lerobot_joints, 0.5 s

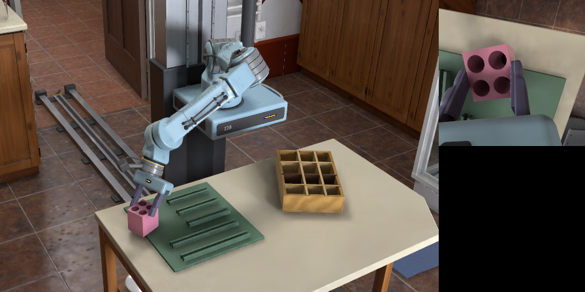R joints 17 70 -60 79 -89 -38 -21, 526 -554 75, 23 -56 -80, -93 -38 0, 53. Torso joints 509. Base. Camera 1752 -1091 1029, -73 47 -50, 53 85 3
{"j1.pos": 17.2, "j2.pos": 70.3, "j3.pos": -60.2, "j4.pos": 78.8, "j5.pos": -88.5, "j6.pos": -37.7, "j7.pos": -20.5, "grip.pos": 74, "t1.pos": 509.3, "forward.pos": 0.0, "left.pos": 0.0, "turn_left.pos": 0.0}

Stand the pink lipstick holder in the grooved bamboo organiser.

{"j1.pos": 16.9, "j2.pos": 69.3, "j3.pos": -60.9, "j4.pos": 78.8, "j5.pos": -89.7, "j6.pos": -38.7, "j7.pos": -19.4, "grip.pos": 60, "t1.pos": 509.4, "forward.pos": -0.2, "left.pos": 0.0, "turn_left.pos": 0.0}
